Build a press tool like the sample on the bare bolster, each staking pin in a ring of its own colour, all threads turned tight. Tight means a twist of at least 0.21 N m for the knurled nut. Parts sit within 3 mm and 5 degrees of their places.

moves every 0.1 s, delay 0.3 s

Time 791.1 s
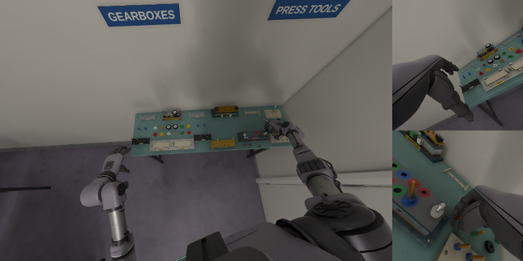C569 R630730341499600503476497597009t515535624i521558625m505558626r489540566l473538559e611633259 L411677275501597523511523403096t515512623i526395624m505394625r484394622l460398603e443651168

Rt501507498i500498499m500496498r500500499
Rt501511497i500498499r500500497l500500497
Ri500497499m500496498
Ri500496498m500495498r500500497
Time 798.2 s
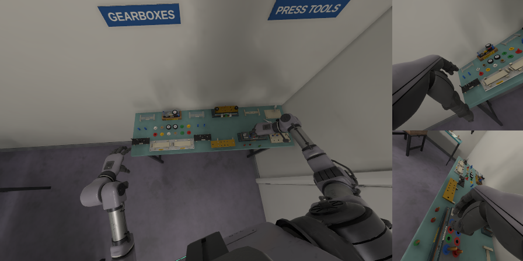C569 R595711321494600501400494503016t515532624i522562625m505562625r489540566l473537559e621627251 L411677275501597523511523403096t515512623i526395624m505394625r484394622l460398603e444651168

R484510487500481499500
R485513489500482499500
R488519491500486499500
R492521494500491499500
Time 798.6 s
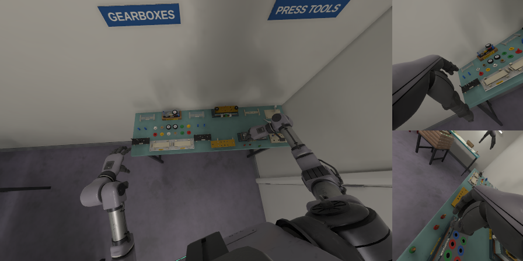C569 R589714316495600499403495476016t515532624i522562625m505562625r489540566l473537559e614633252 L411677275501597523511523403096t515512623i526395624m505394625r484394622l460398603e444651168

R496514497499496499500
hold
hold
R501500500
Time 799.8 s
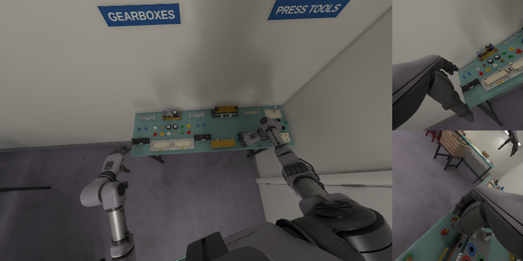C569 R585727311496600499408496460016t515532624i522562625m505562625r489540566l473537559e599639256 L411676277501597523510523403096t515512623i526395624m505394625r484394622l460398603e442650169

Ri500499500m500498500
Rt500504500i500496500m500495500
Rm500495500
Ri500496500m500495500
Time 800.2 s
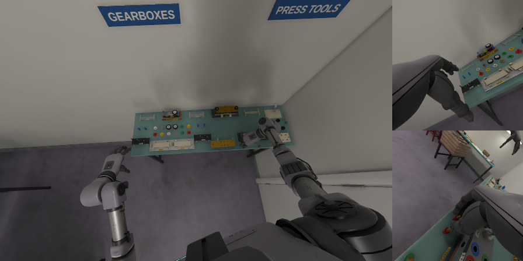C569 R586729311497600499408497460016t515532624i522562625m505562625r489540566l473537559e598640257 L411676277501597523510523403096t515512623i526395624m505394625r484394622l460398603e442650169

Rt500503500i500496500m500495500
Rt500499500i500496500m500499500
Ri500495500
Rm500501499
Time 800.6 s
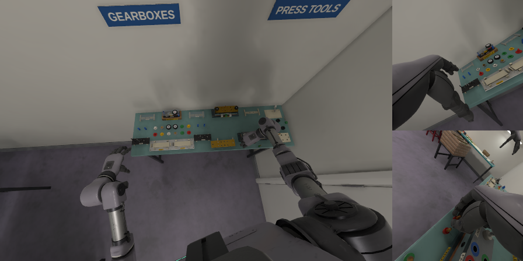C569 R586729311497600499409497459008t515535624i521558625m505557626r489540566l473537559e598641258 L411677275501597523511523403096t515512623i526395624m505394625r484394622l460398603e444651168

Rt501506499i500500499m500496499
Rt501511497i500499498m500494498r500500497l500500498
Rt501509498i500500499m500495499
Ri500498500m500495498r500500497l500500497
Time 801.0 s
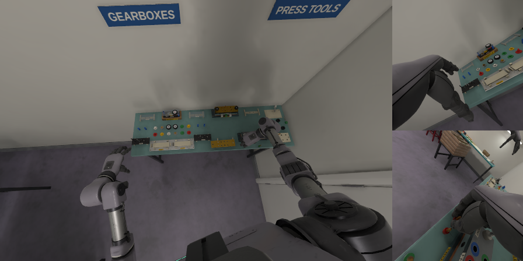C569 R586729311497600499409497459007t515533624i521554626m505557625r489540566l473537559e598641257 L411677275501597523511523403096t515512623i526395624m505394625r484394622l460398603e443651168

Ri500497499r500500497
Rm500494497l500500498
Rt500507498r500500497l500500498
R500498500t500508497r500501497l500500498
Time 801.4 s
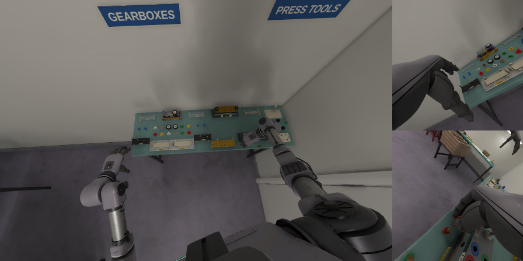C569 R586729311497600499409497459004t515536624i521555625m505556626r489541563l473537557e598641257 L411677275501597523511523403096t515512623i526395624m505394625r484394622l460398603e443651168

R501487501500501500500l500501498
R502475502500503500500m500494497r500501497l500501498
R505470504500510500500l500501498
R507474506500516500500t500509497i500497499m500493497r500501498
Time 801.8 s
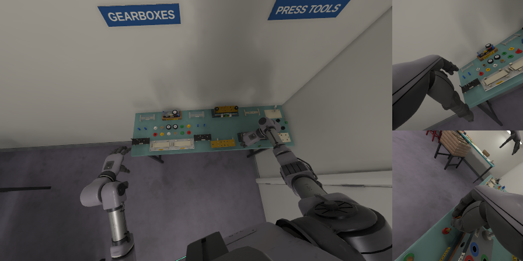C569 R586729311497600499409497459004t515536624i521554624m505556626r488541559l473537554e599641257 L411677275501597523511523403096t515512623i526395624m505394625r484394622l460398603e443651168

R508481508500520501500t500510497r500501499l500501499
R508488509500520501500l500501499
R508492510500521501500l500501499
R508494509500521501500m500493496l500501499
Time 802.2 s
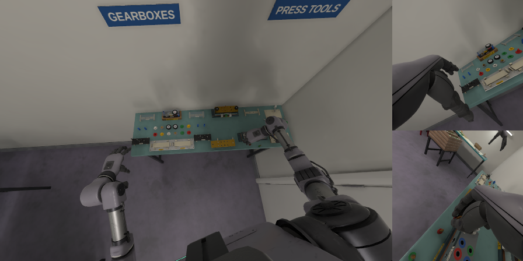C569 R588718313498600499404498474004t515536624i521554624m505555626r488542556l473539552e609637251 L411677275501597523511523403096t515512623i526395624m505394625r484394622l460398603e443651168

R509496509500521500500
R509497509501521500500
R508498509501520500500
R508499509500520500500
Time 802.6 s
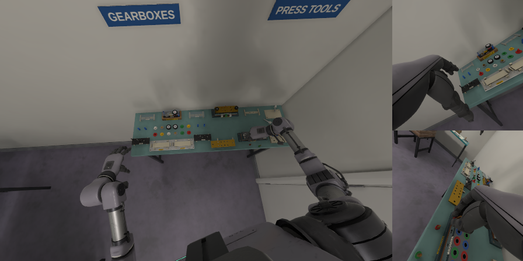C569 R591715317496600500400496503004t515537624i521554624m505555625r488543556l472540551e617632248 L411677275501597523511523403096t515512623i526395624m505394625r484394622l460398603e443651168

R508499509500521500500
R508499509501520500500
R509499509501520500500
R508499509501520500500
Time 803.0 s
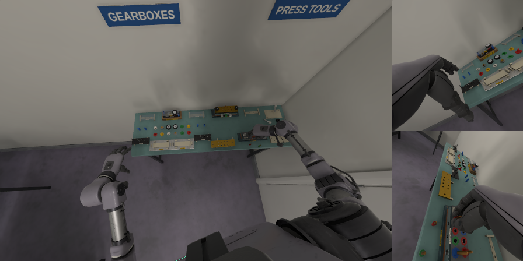C569 R594713321497600501406497533004t515537624i521554624m505555625r488543556l472540551e621628244 L411676277501597523510523403096t515512623i526395624m505394625r484394622l460398603e442650169

R508499509500521500500
R508499509500521500500
R508499509500520500500
R508499509501520500500
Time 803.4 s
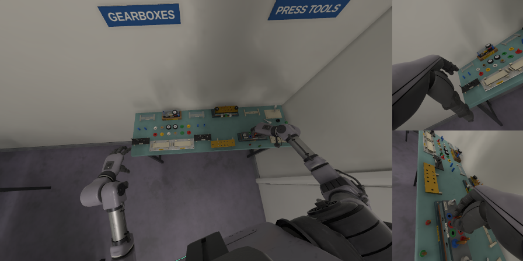C569 R598713325497600502418497558004t515537624i521554624m505555625r488543556l472540551e624627242 L411677275501597523511523403096t515512623i526395624m505394625r484394622l460398603e443651168

R508499509501521500500
R507500509500520500500
R506503508500517500500
R506506507500514500500
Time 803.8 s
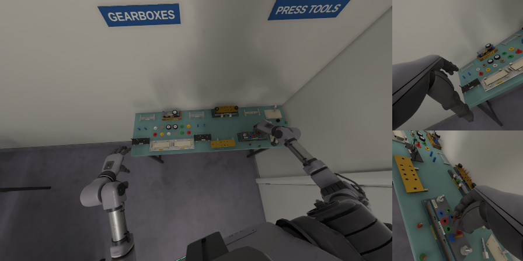C569 R601713329498600503438496579004t515537624i521554624m505555625r488543556l472540551e624628238 L411677275501597523511523403096t515512623i526395624m505394625r484394622l460398603e443651168

R503506503501508500500t499510497m500492496
R501502501
hold
hold
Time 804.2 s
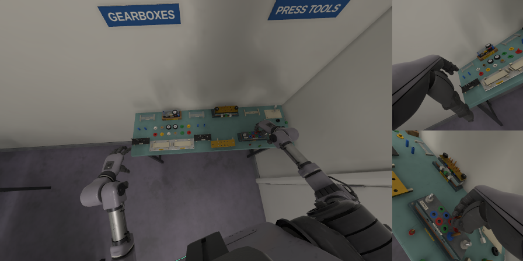C569 R604714332498600503458496591004t515536624i521554624m505555625r488543556l472540551e621631236 L411677275501597523511523403096t515512623i526395624m505394625r484394622l460398603e444651168

hold
hold
hold
R501501499
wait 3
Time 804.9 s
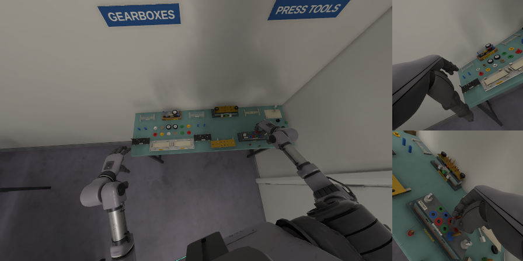C569 R604714332498600504458496591004t515536624i521554624m505555625r488543556l472540551e620632236 L411677275501597523511523403096t515512623i526395624m505394625r484394622l460398603e444651168

R498503501500500499500
R497506500501500498500
R497508500501501498500
R499507500
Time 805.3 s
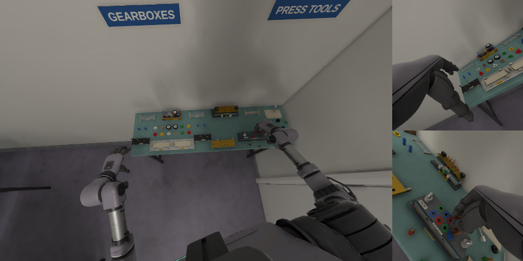C569 R604715332498600504458496591004t515536624i521554624m505555625r488543556l472540551e621632236 L411677275501597523511523403096t515512623i526395624m505394625r484394622l460398603e443651168

hold
hold
R500500500i500498500
hold
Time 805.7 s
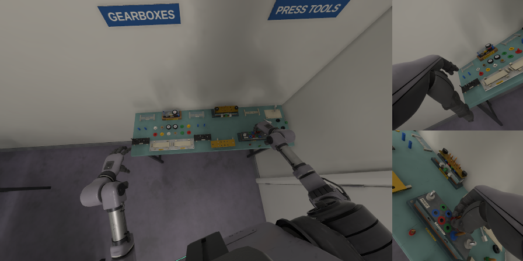C569 R603717331501600505460496592004t515536624i521554624m505555625r488543556l472540551e616633234 L411676277501597523510523403096t515512623i526395624m505394625r484394622l460398603e442650169

Rt500507498i500499500m500493497
Rt500502499m500498499
Rt500499500i500500499m500501500
Ri500501500
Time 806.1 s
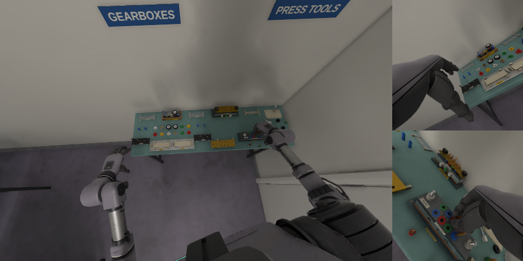C569 R603718332501600505459496591004t515536624i521554625m505555625r488543556l472540551e617635235 L411677275501597523511523403096t515512623i526395624m505394625r484394622l460398603e444651168

Ri500502500m500501500
Rt500499500i500502500
Rt500497500i500504500m500503500
Rt500496500m500503499
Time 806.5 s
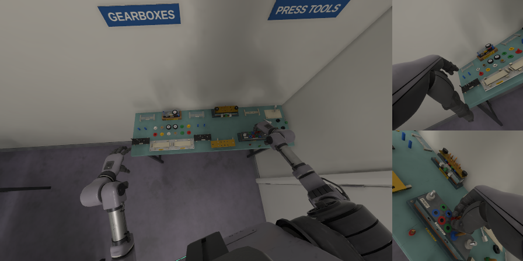C569 R603718332501600505459496591007t515534624i521555625m505557626r488543556l472540551e617635235 L411677275501597523511523403096t515512623i526395624m505394625r484394622l460398603e443651168

Rt500498500i500503500m500504500r500499502l500499502
Ri500503500r500499505l500499504
R500499500r500499505l500499504
R500493500r500499506l500499505
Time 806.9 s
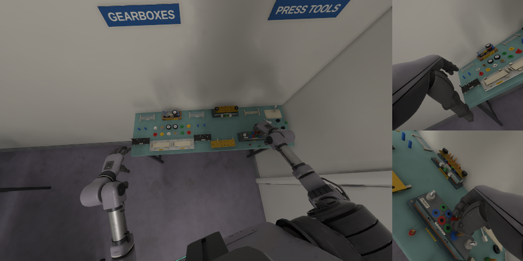C569 R603718332501600505459496591013t514531624i522559625m505560625r488543556l472540551e617635235 L411677275501597523511523403096t515512623i526395624m505394625r484394622l460398603e443651168

R500485500i500501501r500499505l500499504
R501481500r500499504l500499504
R500482500
R500488500
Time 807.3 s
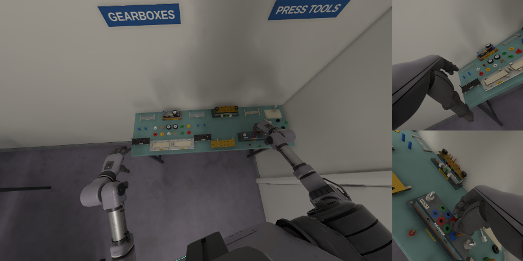C569 R603716332501600505459496591016t514531624i522561625m505562625r489541563l473538556e618634235 L411677275501597523511523403096t515512623i526395624m505394625r484394622l460398603e444651168

hold
hold
hold
R503495493500496500500
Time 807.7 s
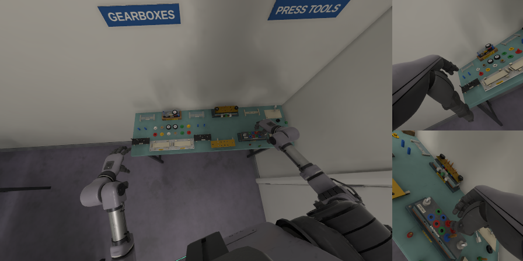C569 R603710332501600505459496591016t514531624i522562626m505562625r489540566l473538559e623630234 L411677275501597523511523403096t515512623i526395624m505394625r484394622l460398603e443651168

R507490484500491500500t501499500i500502500m500502500
R512492471499486501500t501498500
R514500463498482502500
R515513460498481502500t500499500
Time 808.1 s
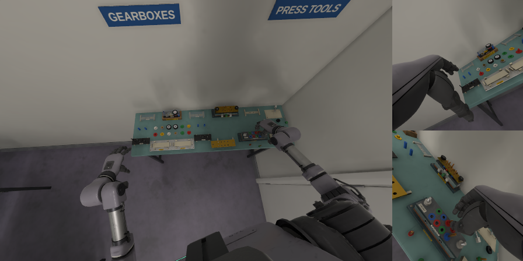C569 R604709330501600505456496590016t514531624i522562626m505562626r489540566l473538559e624629234 L411677275501597523511523403096t515512623i526395624m505394625r484394622l460398603e444651168

R515523464499482501500
R510529475499488501500
R504528488499494501500
R499519497
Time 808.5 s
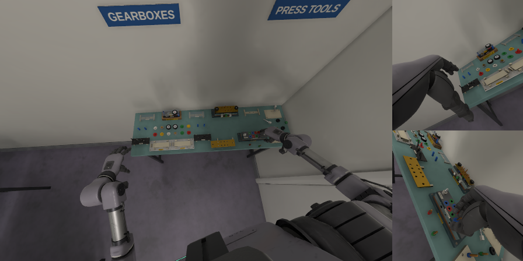C569 R610709315498600503437496577020t515530624i522564626m505564626r489540566l473538559e635613232 L411676277502597523510523403096t515512623i526395624m505394625r484394622l460398603e441650169

hold
hold
hold
R500512497
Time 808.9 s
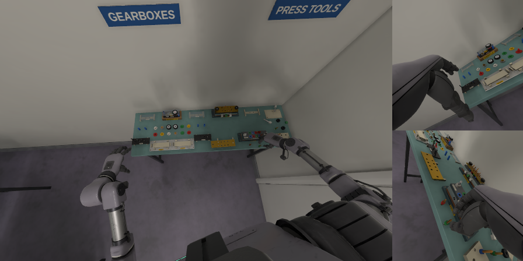C569 R611720311497600503430496571020t515529624i522564626m505564626r489540566l473538559e633619233 L411677275501597523511523403096t515512623i526395624m505394625r484394622l460398603e444651168

R499523495
R497525496
R498520498
R500512500
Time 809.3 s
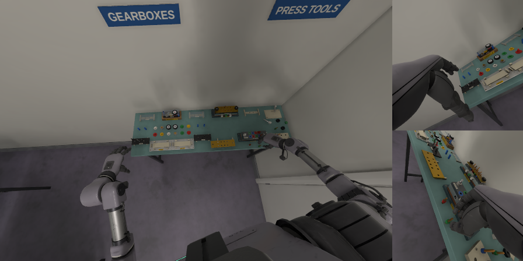C569 R611723310497600502430496571020t515529624i522564626m505564626r489540566l473538559e631620233 L411677275501597523511523403096t515512623i526395624m505394625r484394622l460398603e443651168

R501505500500500499500
hold
Rt500501500i500497500m500498500
Rt500505500i499494500m500495500
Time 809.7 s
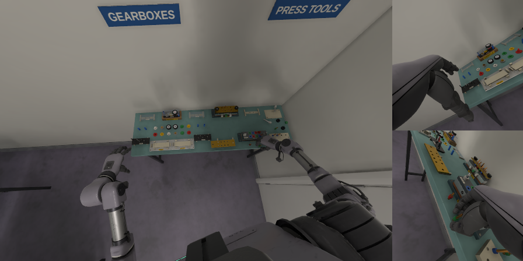C569 R611730310497600502430496571020t515529624i522564626m505564626r489540566l473538559e625627234 L411677275501597523511523403096t515512623i526395624m505394625r484394622l460398603e444651168

Ri499494500m500495500
Rt500504500i499493499m500494499
Rt500504500i499493499m500494499
Rt500504500i499494500m500495500
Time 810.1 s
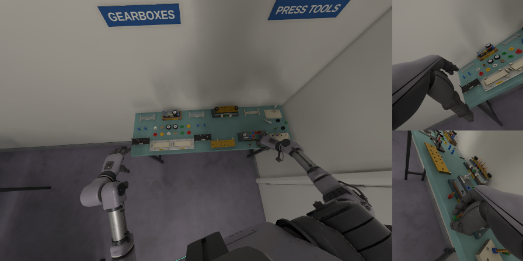C569 R611730310498600502430497571013t515532624i522560626m505561626r489540566l473538559e625628233 L411677275501597523511523403096t515512623i526395624m505394625r484394622l460398603e444651168

Rt500501500i500499500m500501500
R500500500t500505498i500499499m500499499l500500499
Rt501509497i500497498m500497498r500500497l500500497
Rt501511496i500495497m500495497
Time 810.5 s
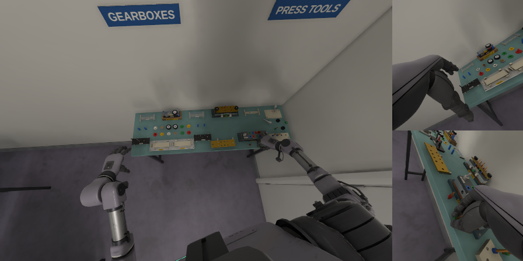C569 R611730310498600502430497571006t515534625i521554626m505556626r489540566l473538559e625628233 L411677275501597523511523403096t515512623i526395624m505394625r484394622l460398603e443651168

Rr500500497l500500498
Rt501510497i500494498m500494498r500500497l500500498
Rl500500498
Rr500500497l500500498
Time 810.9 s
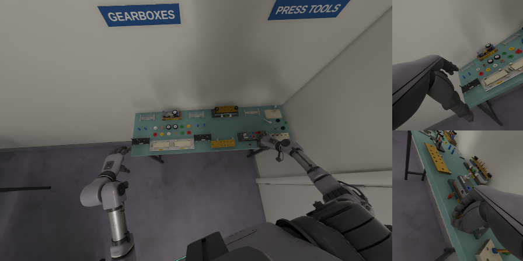C569 R611730310498600502430497571004t515537624i521554625m505556625r489540563l473538557e625628233 L411677275501597523511523403096t515512623i526395624m505394625r484394622l460398603e443651168

Rm500494497r500501497l500501498
R500497500
R500485500r500501498l500501498
R500472502500499500500
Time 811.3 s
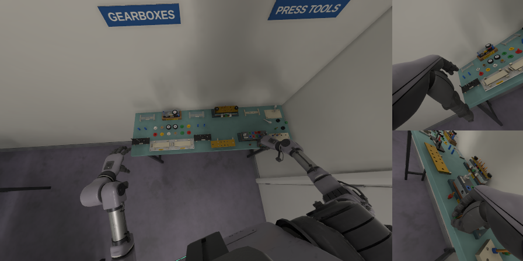C569 R611730310498600502430497571003t515536624i521554625m505556625r489540559l473538554e625628233 L411677275501597523511523403096t515512623i526395624m505394625r484394622l460398603e443651168

R497465510500494500500
R492465520500487500500r500501499l500501499
R488476528500482500500
R488488530500481500500
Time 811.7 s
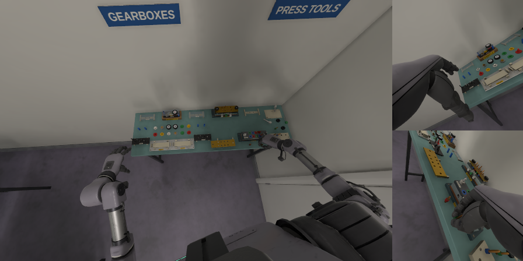C569 R611721309498600502430497571003t515536624i521553625m505555625r488542557l473539552e628622232 L411676277501597523510523403096t515512623i526395624m505394625r484394622l460398603e442650169

R489499526500484501500
R492503520500487501500
R495504511500492500500
hold
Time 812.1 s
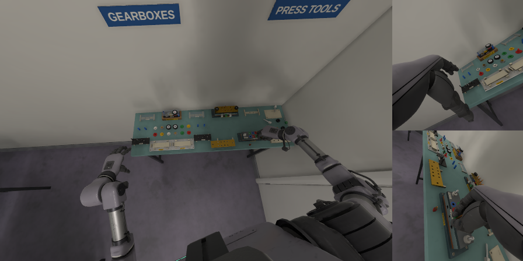C569 R606714321498600502414497551003t515536624i521553625m505555625r488542556l472540551e630621241 L411677275501597523511523403096t515512623i526395624m505394625r484394622l460398603e444651168

hold
hold
R500503499501501501500
R500506498503501501500
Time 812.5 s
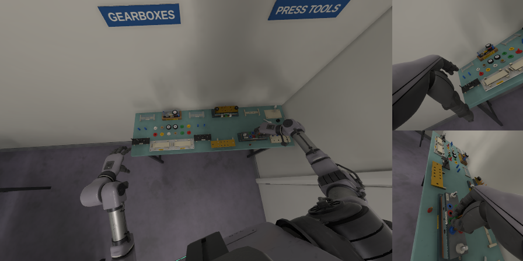C569 R604715325497600502410497543003t515536624i521553625m505555625r488542556l472540551e623626247 L411677275501597523511523403096t515512623i526395624m505394625r484394622l460398603e444651168

R500508498
R500507499
hold
R499503499
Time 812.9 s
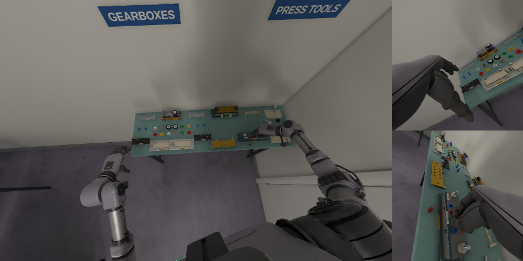C569 R604717325496600504410495544003t515536624i521553625m505555625r488542556l472540551e623627247 L411677275501597523511523403096t515512623i526395624m505394625r484394622l460398603e444651168

hold
hold
Rt500508498i500497499m500496498
Rt500503499i500499499m500499499
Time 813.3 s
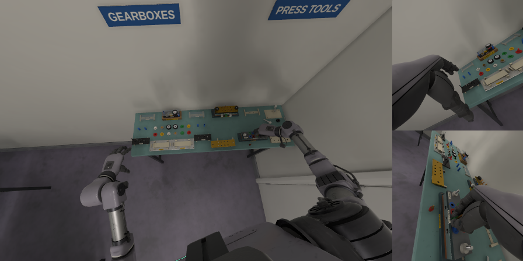C569 R604718325496600505410495544003t515536624i521553625m505555625r488542556l472540551e622628247 L411677275501597523511523403096t515512623i526395624m505394625r484394622l460398603e444651168

Rt500499500i500501500m500501500
hold
Rt500499500i500501500
Ri500501500m500501500
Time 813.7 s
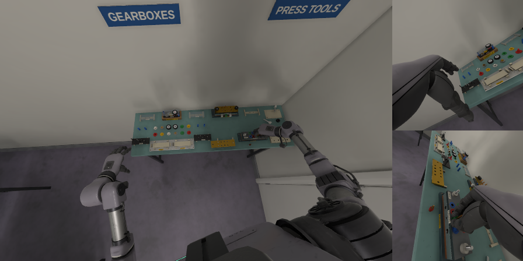C569 R604718325496600504410495544005t515536624i521554625m505556625r488542556l472540551e622628247 L411677275501597523511523403096t515512623i526395624m505394625r484394622l460398603e443651168

Rt500497500i500503500m500503500
Rt500497500i500504500m500504500
Rr500500501l500500501
Ri500504500m500502500r500498504l500499503
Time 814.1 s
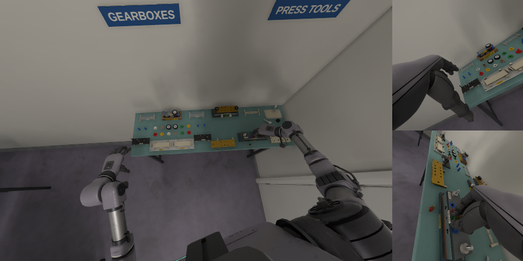C569 R604718325496600504410495544008t515534624i521555625m505558625r488542556l472540551e622628247 L411677275501597523511523403096t515512623i526395624m505394625r484394622l460398603e443651168

R500499500t500501500i500503500r500499505l500499504
R501491500r500499505l500499505
R501481500i500501500r500499505l500499504
R501476500t500499500r500499504l500499503
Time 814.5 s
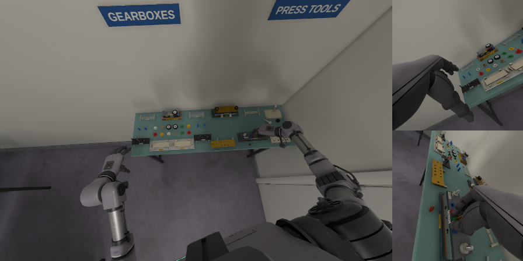C569 R604718325496600504410495544015t515531624i522560625m505561625r488541559l473539553e622628247 L411677275501597523511523403096t515512623i526395624m505394625r484394622l460398603e443651168

R500477501t500499500r500500503l500499502
R499486500r500500502
R500494500
hold
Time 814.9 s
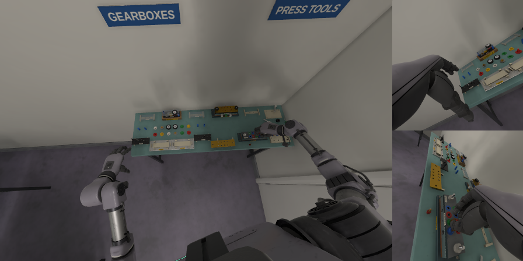C569 R604711325497600504410495544015t515532624i522562625m505562625r489540565l473538558e627623245 L411677275501597523511523403096t515512623i526395624m505394625r484394622l460398603e443651168

hold
R504491501500502500500
R509485502500505500500t500498500i500503500m500503500
R520490503499511500500
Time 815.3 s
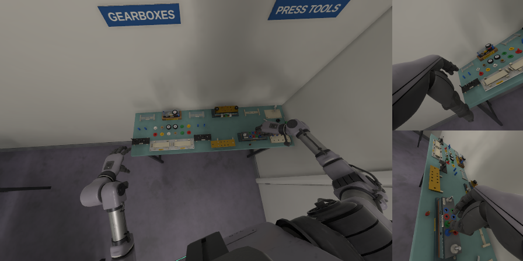C569 R604707324496600505411495545016t515531624i522562625m505562625r489540566l473537559e629619244 L411676277501597523510523403096t515512623i526395624m505394625r484394622l460398603e442650169

R527501504499516500500
R531508504499519501500
R533511505500520500500
R533512505500520500500
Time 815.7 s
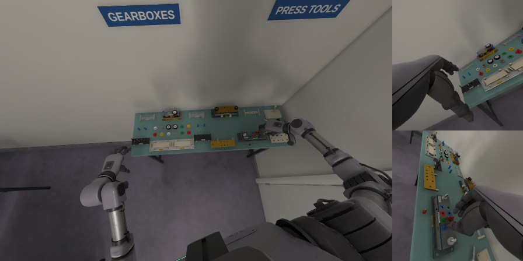C569 R610704325497600504415495553020t515530624i522564625m505564625r489540566l473537559e634614245 L411677275501597523511523403096t515512623i526395624m505394625r484394622l460398603e443651168

R533512504499520500500
R533511504499520500500
R533511505500520500500
R533512505500520500500
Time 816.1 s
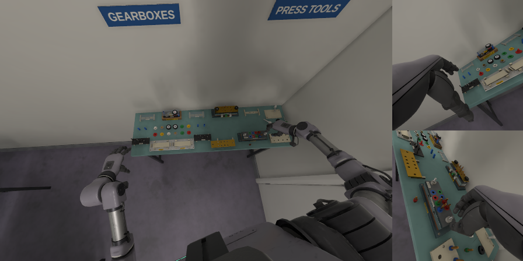C569 R623709328497600504434495575021t515529624i522564625m505565625r489540566l473537559e634613245 L411677275501597523511523403096t515512623i526395624m505394625r484394622l460398603e443651168

R533512504499520499500
R529511504499518499500
R526509504500516500500
R517506503500510500500
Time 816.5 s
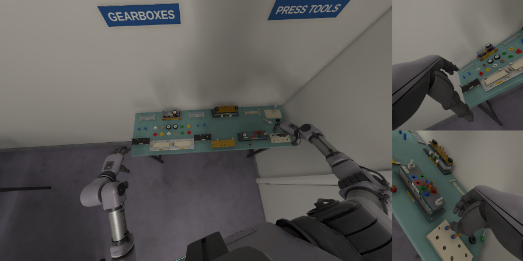C569 R637712329498600504458496591021t515529624i522564625m505565625r489540566l473537559e631615244 L411676277501597523510523403096t515512623i526395624m505394625r484394622l460398603e442650169

hold
hold
hold
R500513498501500499500
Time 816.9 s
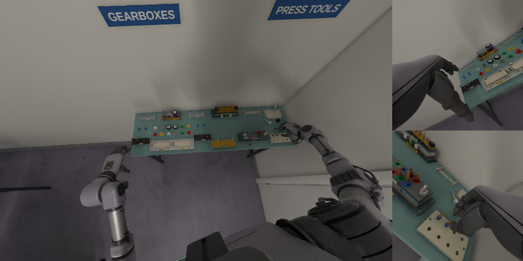C569 R646717331498600503475497597021t515529624i522564625m505565625r489540566l473537559e629620247 L411677275501597523511523403096t515512623i526395624m505394625r484394622l460398603e443651168

R500526497
R499531498500500499500
R499524500
R500513501
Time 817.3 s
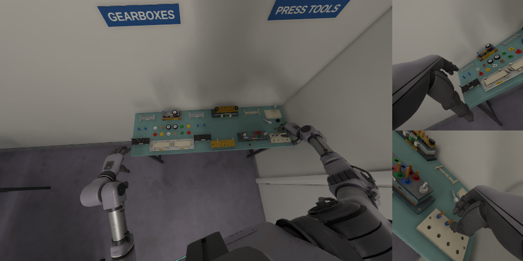C569 R646720331499600504475496597021t515529624i522564625m505565625r489540566l473537559e628621248 L411677275501597523511523403096t515512623i526395624m505394625r484394622l460398603e443651168

hold
hold
Rt500502500m500499500
Rt499505500i500496500m500495500
